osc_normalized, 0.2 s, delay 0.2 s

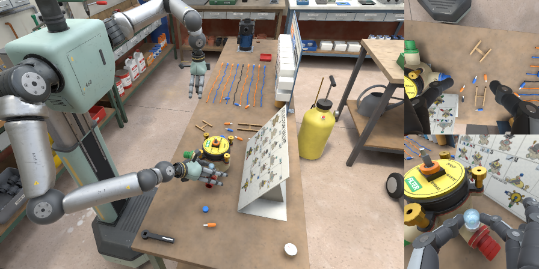R 574 -52 112, 57 65 -51, 75 -66 1, 19, tips 0 -19 144, 23 84 142, 0 18 147, -23 85 143. L 454 301 285, 0 0 -100, -1 100 0, 57, tips 0 38 145, 23 -103 129, 0 -36 147, -23 -103 129. Base. Camera 725 -681 857, -21 73 -65, 97 23 -5

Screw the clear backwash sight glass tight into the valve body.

[0.015, 0.003, -0.004, 0.005, -0.007, 0.438, 0.66, 0.000, -0.007, 0.006, 0.000, 0.000, 0.000, 0.000, 0.013, 0.000, 0.000, 0.000, 0.000, -0.003, -0.001, 0.002, 0.000, 0.000, 0.000, 0.09, 0.000, 0.000, 0.000, 0.000, 0.000, 0.000, 0.000, 0.000, 0.000, 0.000, 0.000, 0.000, 0.000, 0.000, 0.000]
